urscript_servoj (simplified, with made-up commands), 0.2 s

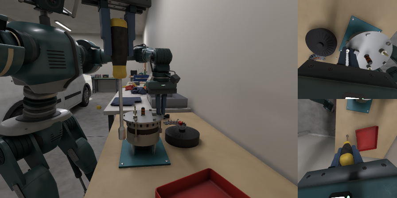R joints 118 49 -97 91 -71 103 -87, 468 -261 364, 0 2 -100, 75 66 1, 29. L joints 94 15 -100 80 -85 82 2, 502 34 168, 0 0 -100, -88 -47 0, 9. Torso joints 402. Base. Camera 588 -521 327, -23 95 -19, 97 24 0
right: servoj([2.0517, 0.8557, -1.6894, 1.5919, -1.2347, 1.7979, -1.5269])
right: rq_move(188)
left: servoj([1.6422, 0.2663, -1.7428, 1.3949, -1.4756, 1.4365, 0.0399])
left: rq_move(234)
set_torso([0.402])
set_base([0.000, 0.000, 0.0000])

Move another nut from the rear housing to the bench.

right: rq_move(255)
left: servoj([1.6472, 0.2658, -1.7501, 1.3940, -1.4676, 1.4312, 0.5439])
left: rq_move(255)
set_base([0.000, 0.000, 0.0001])
